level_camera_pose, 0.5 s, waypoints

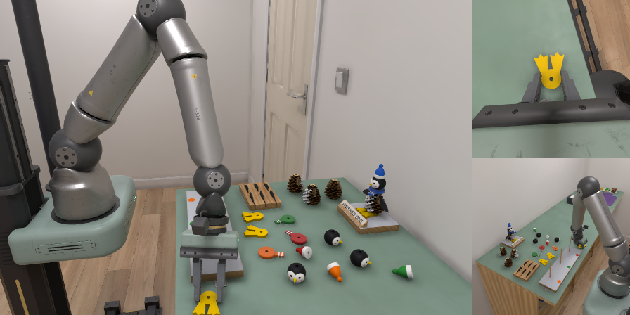R -53 470 487, -2 90 -42, -100 0 6, 33. Base. Camera 485, 0 35 94, 100 0 0
R487618372498590458400500506033 B500500500

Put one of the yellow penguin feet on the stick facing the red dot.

R488601377484590461408500538023
